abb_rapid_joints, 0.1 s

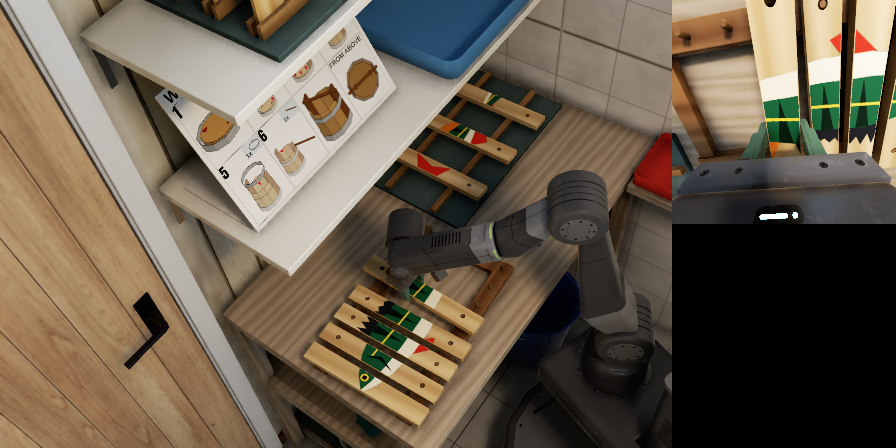R joints -50 24 87 -1 68 -149, 408 313 67, 1 -1 -100, -33 94 -1, 42. Torso joints 297. Base. Camera -420 772 1604, 56 -21 -80, -52 -84 -14
MoveAbsJ [-50.3,23.8,87.1,-0.5,68.3,-148.7], vmax, fine, tool0;
g_MoveTo 42.4;
Set_torso [296.8];
Set_base [0.0,0.0,0.0];

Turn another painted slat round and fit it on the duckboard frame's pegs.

MoveAbsJ [-50.8,24.4,87.5,-0.1,67.6,-151.9], vmax, fine, tool0;
g_MoveTo 29.4;
